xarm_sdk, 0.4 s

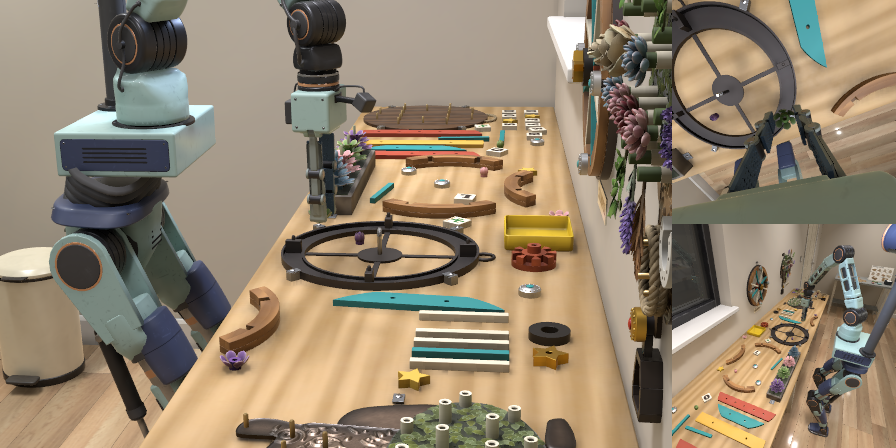R 382 -261 923, 0 0 -100, -15 -99 0, 34. Base. Camera 647 -1826 1368, -15 95 -29, 99 15 -3
arm.set_servo_cartesian([381.8, -260.9, 923.1, 179.8, -0.3, -8.6])
arm.set_gripper_position(209)
base.move(0.0, 0.0, 0.0)

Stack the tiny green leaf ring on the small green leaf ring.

arm.set_servo_cartesian([388.2, -161.6, 935.3, 180.1, 0.4, -12.0])
arm.set_gripper_position(197)
base.move(-0.1, 0.0, 0.0)
